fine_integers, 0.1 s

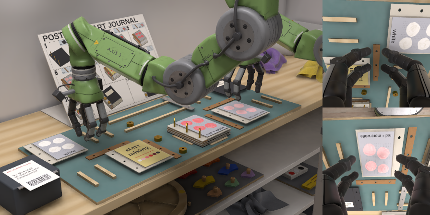R 397 -210 85, 0 0 -100, 0 100 0, 75, tips 19 -46 147, 18 46 147, -18 46 147, -18 -46 147. L 489 308 86, 0 0 -100, 100 0 0, 19, tips 18 18 147, 18 -17 146, -18 -17 146, -18 17 146. Base. Camera -495 939 626, 69 -62 -38, -67 -74 -2
39686,-20970,8467,60,31402,-32,7539,1865,-4573,14688,1842,4567,14682,-1842,4563,14652,-1842,-4603,14697,48865,30761,8641,22169,22228,-2,1891,1808,1764,14671,1842,-1727,14626,-1842,-1722,14623,-1842,1745,14612,0,0,0

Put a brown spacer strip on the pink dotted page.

39719,-20944,8459,60,31399,-28,7647,1863,-4648,14686,1842,4646,14669,-1842,4562,14650,-1842,-4640,14697,48865,30795,7658,22160,22242,4,1883,1809,1772,14696,1842,-1792,14627,-1842,-1763,14635,-1842,1783,14624,5,-15,-5
